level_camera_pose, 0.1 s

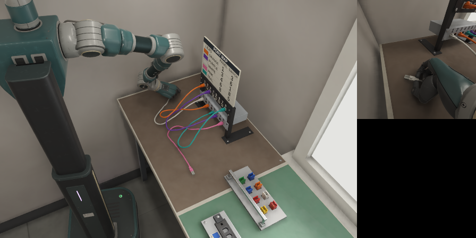R -32 1089 1226, 18 84 51, 95 -2 -30, 0, tips 17 35 106, 19 57 109, 7 44 64, -10 41 57, -22 41 52. Base. Camera 1908, 0 73 68, 100 0 0
R492772556518584551595498470000t500500500i500500500m500500500r500500500l500500500 B500500500

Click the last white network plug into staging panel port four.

R492773556518584551596498470000t503520488i504481486m500501499r500501499
